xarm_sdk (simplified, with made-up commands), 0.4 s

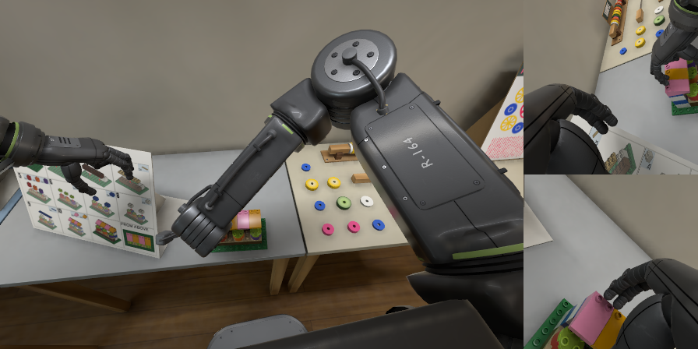R 383 56 118, 0 0 -100, 100 -9 0, 56, tips 12 4 104, 20 73 106, 5 73 106, -9 34 56, -18 33 50. L 424 238 269, 0 0 -100, -50 87 0, 54, tips 12 -6 104, 20 -73 105, 6 -73 105, -8 -34 55, -18 -33 50. Base. Head -10 50. Camera 129 -11 587, 63 -11 -77, -17 -98 0
right.set_servo_cartesian([382.5, 56.1, 117.6, 179.7, 0.2, 85.1])
right.set_gripper_position(591)
right.move_thumb(12.5, 4.3, 104.4)
right.move_index(20.2, 73.4, 105.7)
right.move_middle(5.3, 72.5, 106.3)
right.move_ring(-8.6, 33.9, 55.6)
right.move_little(-17.7, 33.0, 50.2)
left.set_servo_cartesian([423.5, 238.1, 268.9, 180.0, -0.1, -150.1])
left.set_gripper_position(567)
left.move_thumb(12.2, -6.3, 104.3)
left.move_index(19.5, -72.5, 105.4)
left.move_middle(5.7, -72.8, 105.3)
left.move_ring(-7.9, -34.1, 55.4)
left.move_little(-18.1, -32.8, 50.2)
base.move(0.0, 0.0, 0.0)
head.move(-10.0, 50.0)

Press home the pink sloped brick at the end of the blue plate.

right.set_servo_cartesian([382.6, 56.7, 124.6, 180.0, 0.2, 85.1])
right.set_gripper_position(611)
right.move_thumb(12.4, 3.4, 104.4)
right.move_index(19.7, 74.5, 104.8)
right.move_middle(5.3, 75.5, 105.4)
right.move_ring(-8.7, 33.9, 54.8)
right.move_little(-17.4, 33.1, 50.4)
left.set_servo_cartesian([423.8, 238.3, 268.4, 180.0, -0.2, -150.1])
left.set_gripper_position(571)
left.move_thumb(12.3, -6.0, 104.3)
left.move_index(19.5, -72.7, 105.4)
left.move_middle(5.7, -73.0, 105.4)
left.move_ring(-7.9, -34.0, 55.1)
left.move_little(-18.0, -32.8, 50.3)
